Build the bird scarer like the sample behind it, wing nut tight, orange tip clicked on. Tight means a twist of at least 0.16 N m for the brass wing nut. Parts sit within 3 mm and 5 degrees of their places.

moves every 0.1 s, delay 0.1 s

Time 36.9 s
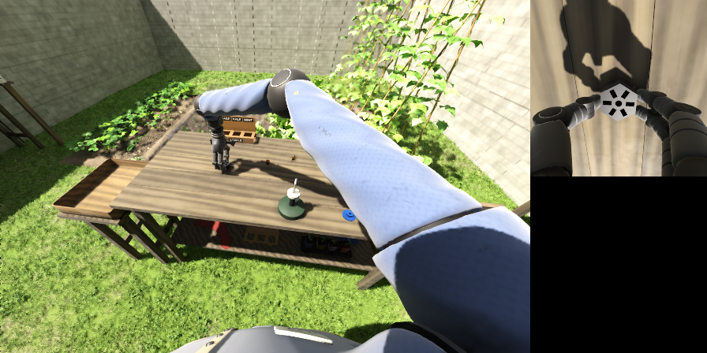C544 R441667443500600500479500402053t500462676i515538678m485537678e518546369

R528477475500502500500
R536474469
R540472465499502500500
R540473463e555477501
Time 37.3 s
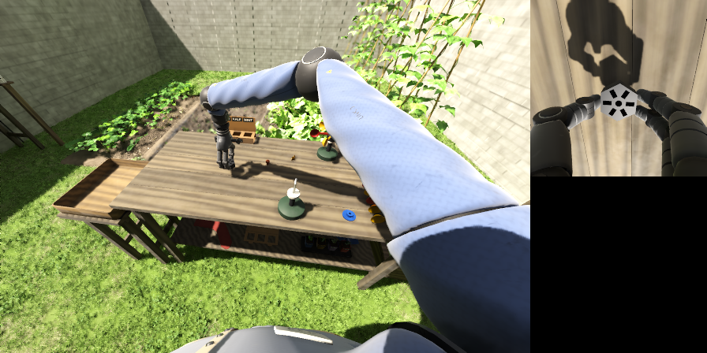C544 R452658433500600501477501403053t500462676i515537678m485537678e538535372

R540473463498502500500e553475497
R540473463e551478495
R539472464499502499500
R539472464499502499500
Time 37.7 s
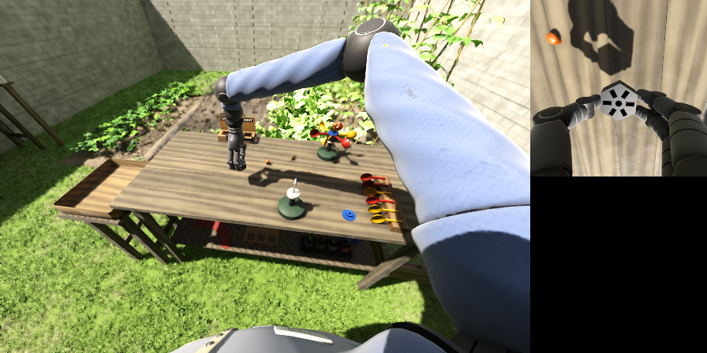C544 R470646418499600501474501403053t500462676i515538678m485537678e563523372

R540473463498502500500
R540473464
R539472464498502499500e544482485
R539472464e543480482
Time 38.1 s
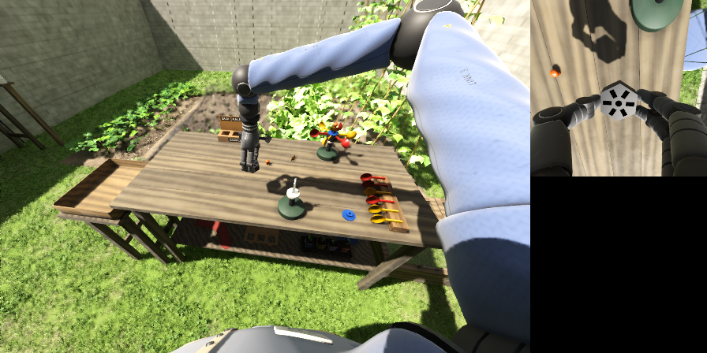C544 R487635403499600501472501404053t500462676i515537678m485537678e586515367

R539472464499502499500
R539473464
R539472464498502499500
R538475465498502499500e541485475
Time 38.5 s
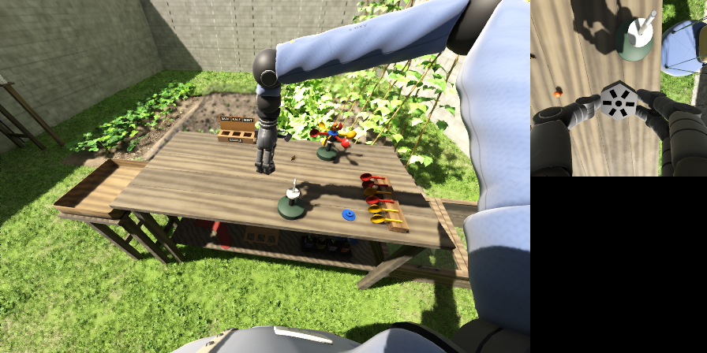C544 R504623388499600502469501405053t500462676i515537678m485537678e606507358

R532485469e532479475
R525496476499501499500e522483480
R513500487e512493490
Re505500497
